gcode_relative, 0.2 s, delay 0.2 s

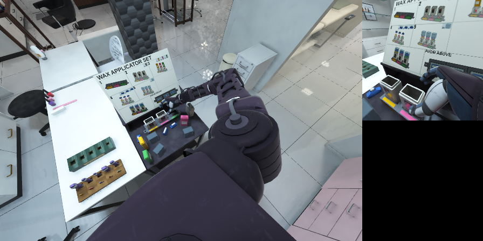R 488 -277 134, 2 66 -75, 100 -2 1, 59, tips 13 4 104, 20 75 105, 5 76 105, -8 34 55, -18 33 50. Base. Head -44 61. Camera 98 -49 783, 35 -33 -88, -69 -72 0

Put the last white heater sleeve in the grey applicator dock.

G91 G1 X-9.8 Y-20.5 Z-0.6 A-10.4 B-2.0 C9.3 S59.6
